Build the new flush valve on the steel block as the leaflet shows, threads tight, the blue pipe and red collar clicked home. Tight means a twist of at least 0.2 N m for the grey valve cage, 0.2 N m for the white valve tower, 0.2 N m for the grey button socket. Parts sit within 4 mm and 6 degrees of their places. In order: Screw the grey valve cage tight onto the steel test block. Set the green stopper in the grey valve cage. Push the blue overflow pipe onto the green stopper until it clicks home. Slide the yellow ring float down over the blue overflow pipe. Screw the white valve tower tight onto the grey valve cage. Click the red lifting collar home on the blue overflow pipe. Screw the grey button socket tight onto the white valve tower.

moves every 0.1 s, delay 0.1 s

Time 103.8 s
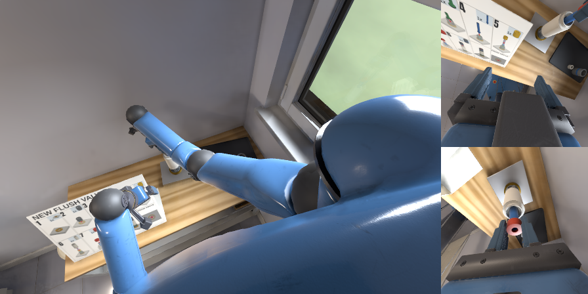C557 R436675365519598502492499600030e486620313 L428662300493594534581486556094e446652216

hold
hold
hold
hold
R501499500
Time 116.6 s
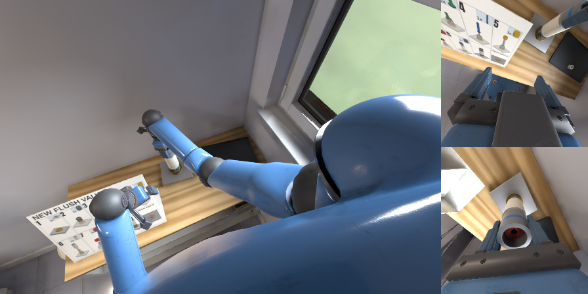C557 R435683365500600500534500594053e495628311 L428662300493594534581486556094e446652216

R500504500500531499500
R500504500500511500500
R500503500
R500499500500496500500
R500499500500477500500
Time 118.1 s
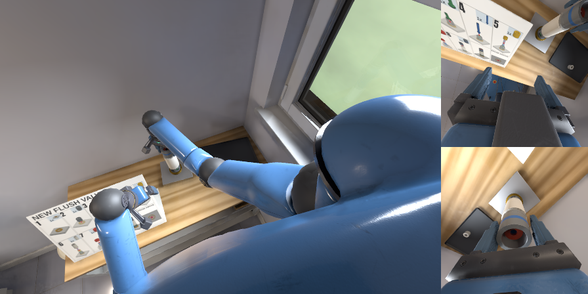C557 R436684365500600500400500498064e495628311 L428662300493594534581486556094e446652216

R500500500499445500500
R500499500500445500500
R500499499500445500500
R500499499500445500500
R500499500500445500500
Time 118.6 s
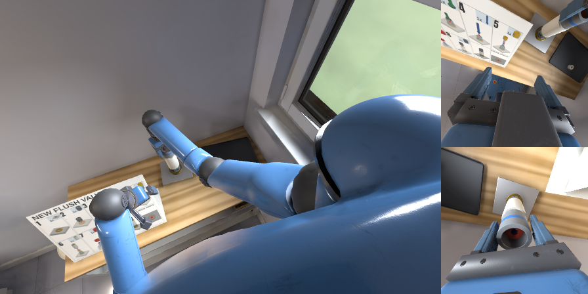C557 R436684365500600500443500418064e495628311 L428662300493594534581486556094e446652216

R500500500500445500500
R500500500500445500500
R500499500500445500500
R501499500500445500500
R500500500500446500500
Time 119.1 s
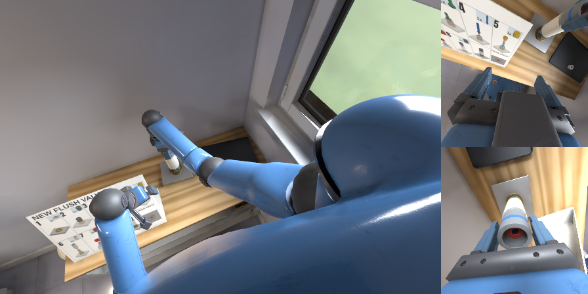C557 R436683365500600500543500410064e495628311 L428662300493594534581486556094e446652216

R500500500500446500500
R500499500500445500500
R500499500500445500500
R500500500500445500500
R500500500499449500500
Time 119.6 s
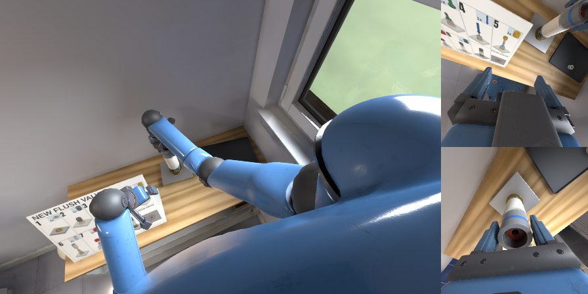C557 R436683365500600500600500501064e495628311 L428662300493594534581486556094e446652216

R501499499499468500500
hold
R500500500
R500500500500500500486
hold
hold
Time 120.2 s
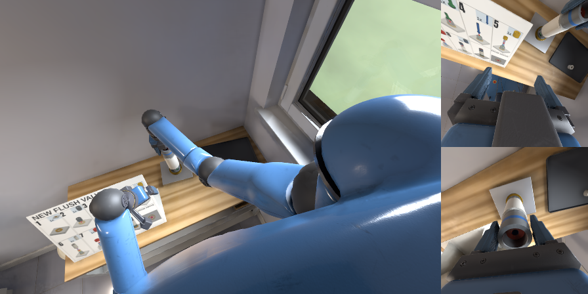C557 R436683365500600500598500520064e495628311 L428662300493594534581486556094e446652216

hold
hold
hold
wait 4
R499500501
hold
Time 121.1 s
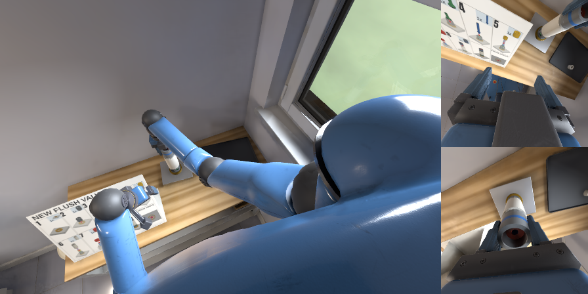C557 R436683365500600499598500520052e494628311 L428662300493594534581486556094e446652216

hold
hold
R499500501501523500500
R500500501501546500500
R500500501500555500500
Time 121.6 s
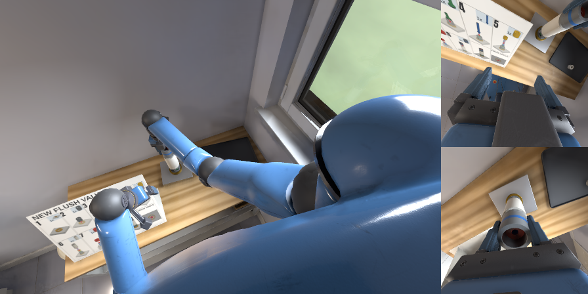C557 R436683365500600500599500486052e494628311 L428662300493594534581486556094e446652216

R499500500500556500500
R499500500501556500500
R499500501501555500500
R499500501500555500500
R499500501500555500500
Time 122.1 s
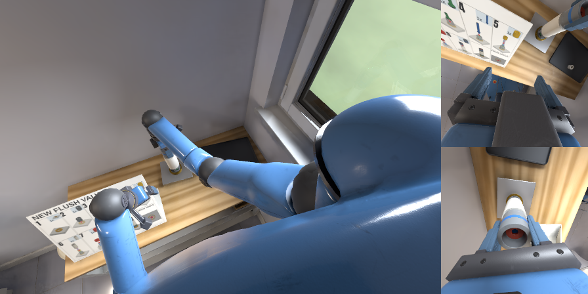C557 R436683365500600500538500407052e494628311 L428662300493594534581486556094e446652216

R499500500500556500500
R499500501500556500500
R499500501500556500500
R499500501500555500500
R499500501500555500500
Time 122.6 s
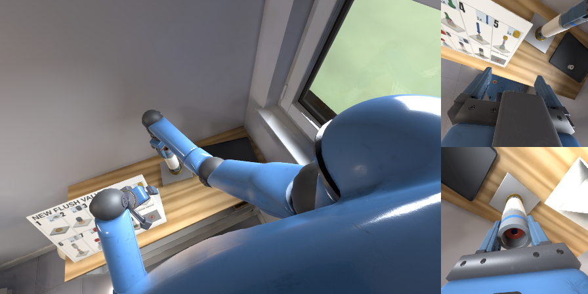C557 R436684365500600500438500421052e494628311 L428662300493594534581486556094e446652216

R499500501500555500500
R499500501500556500500
R499500501500556500500
R499500501500555500500
R500500501500555500500
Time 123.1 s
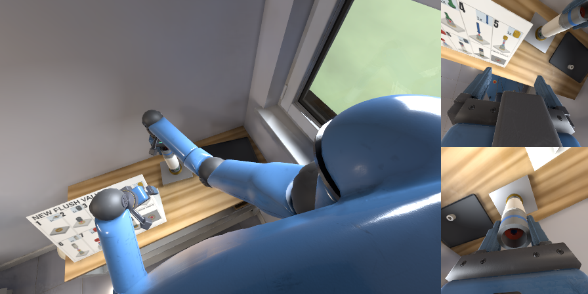C557 R436684365500600500401500514052e495628311 L428662300493594534581486556094e446652216

R500500501500556500500
R499500501500556499500
R499500500500555499500
R500500501500555500500
R500500501500555500500
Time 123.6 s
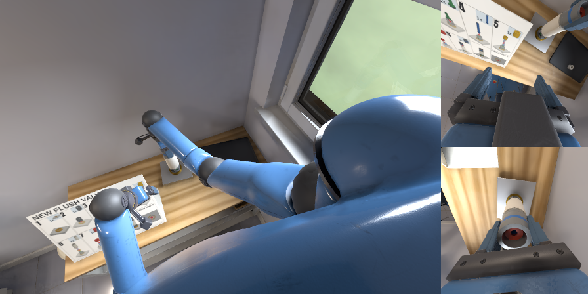C557 R436684365500600500463500593052e494628311 L428662300493594534581486556094e446652216

R499500500500555500500
R499500500500555500500
R500500501500552500512
R500500501500532500500
R499500501500511500500
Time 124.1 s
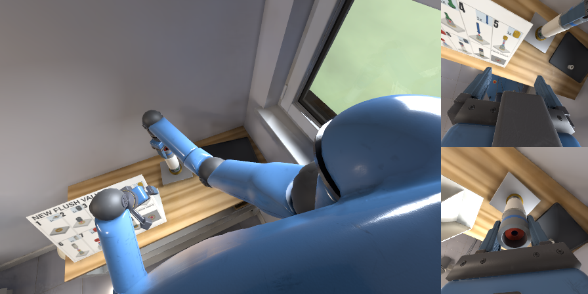C557 R436684365500600500549500587058e495628311 L428662300493594534581486556094e446652216

hold
R500500499500496500500
R501500499500477500500
R501500499500456500500
R501500500500447500500
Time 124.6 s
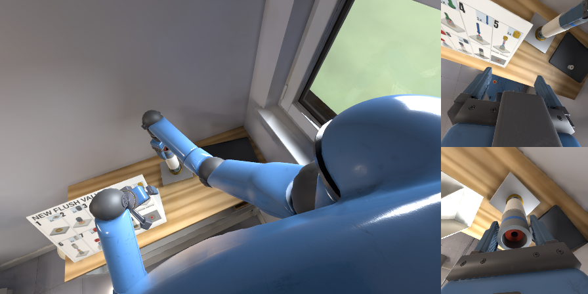C557 R436684365500600500518500598064e495628311 L428662300493594534581486556094e446652216

R500500500500446500500
R500500500500446500500
R500499500500445500500
R500499500500445500500
R500500500500445500500
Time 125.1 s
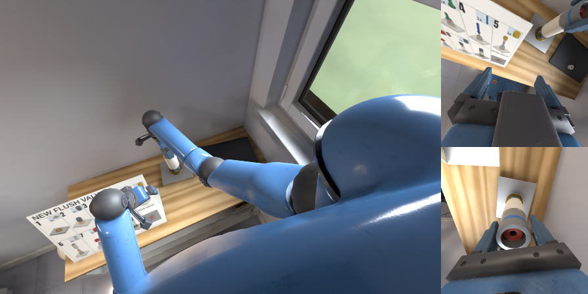C557 R436684365500600500425500566064e495628311 L428662300493594534581486556094e447652216

R500500499500445500500
R500499499500446500500
R500499500500446500500
R500500500499445500500
R500500500499445500500
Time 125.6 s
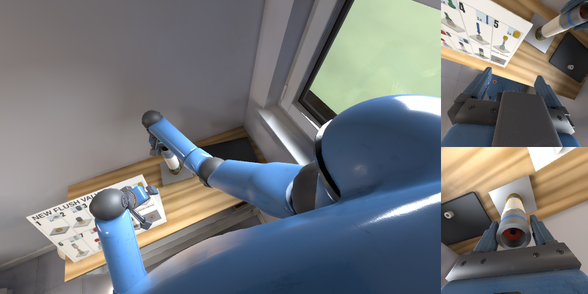C557 R435684365500600500405500468064e495628311 L428662300493594534581486556094e446652216

R500500500500446500500
R501500500500445500500
R501500500500445500500
R500499500500446500500
R500499500500446500500
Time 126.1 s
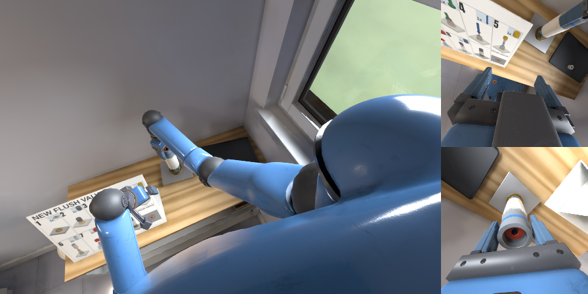C557 R436684365500600500479500402064e495628311 L428662300493594534581486556094e446652216

R500500500500445500500
R500500500500445500500
R500500499500445500500
R500500499500445500500
R500500500500446500500
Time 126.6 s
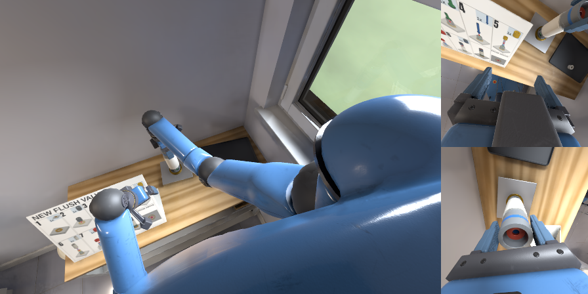C557 R436684365500600500574500433064e495628311 L428662300493594534581486556094e446652216

R500499500500450500500
R500499500500468500500
hold
hold
R500500500500500500486
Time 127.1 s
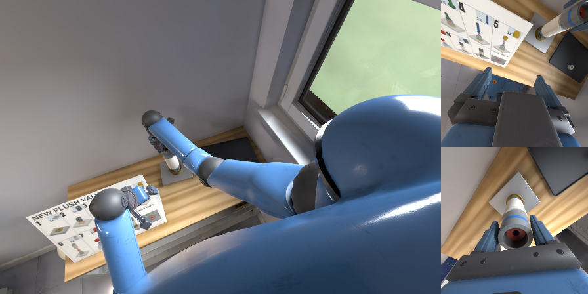C557 R435684365500600500597500475064e494628311 L428662300493594534581486556094e446652216

hold
hold
hold
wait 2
R499499500500500500496
R500499500500504501500
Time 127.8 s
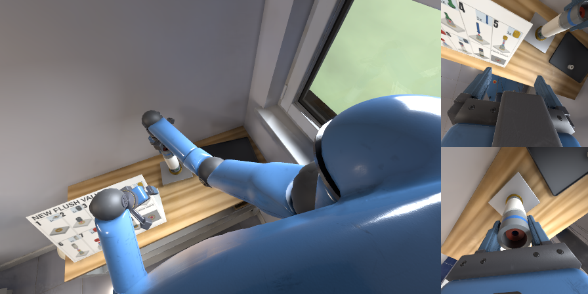C557 R436684365501600500597499476054e494628311 L428662300493594534581486556094e446652216

R499499500500523501500
R499499500500543500500
R499500500500552500500
R499500500500554500500
R499500500500554500500
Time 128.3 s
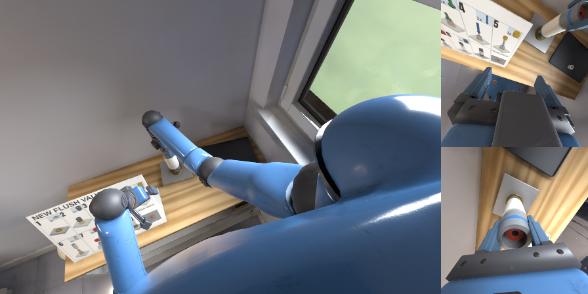C557 R436684365501600500563499422054e494628311 L428662300493594534581486556094e446652216

R499500500501554500500
R499500500501554500500
R499500501500554500500
R499500501501554500500
R499500501501554500500
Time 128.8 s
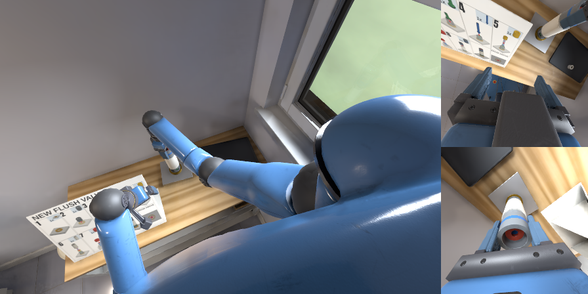C557 R436684365500600499467499406054e494628311 L428662300493594534581486556094e446652216

R499500501500554500500
R499500501501554500500
R499500501501555499500
R499500501500554499500
R499500501500554500500
